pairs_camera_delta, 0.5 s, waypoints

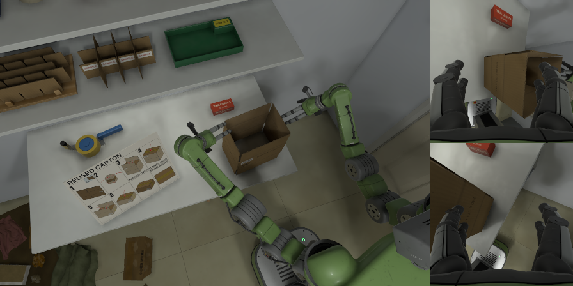R 378 -149 1334, -50 18 84, 66 -54 52, 126, tips 18 -74 147, 18 74 147, -18 74 147, -18 -75 147. L -8 -24 1181, 33 -16 93, 76 -53 -37, 126, tips 19 74 146, 18 -74 147, -18 -74 147, -18 74 147. Base. Camera 1335, 1 -42 -91

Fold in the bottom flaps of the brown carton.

R: position x=+3 y=-18 z=-51 rotation rx=+18.5 ry=-3.3 rz=-4.0 thumb thumb_x=+0 thumb_y=-1 thumb_z=+0 index index_x=+0 index_y=+0 index_z=+0 middle middle_x=+0 middle_y=+0 middle_z=+0 ring ring_x=+0 ring_y=+0 ring_z=+0 | L: position x=+94 y=-32 z=-11 rotation rx=+5.6 ry=-8.5 rz=-1.5 thumb thumb_x=-1 thumb_y=+1 thumb_z=+0 middle middle_x=+0 middle_y=+0 middle_z=+1 ring ring_x=+0 ring_y=+0 ring_z=+0 | base forward=+0 left=+0 turn_left=+0.0
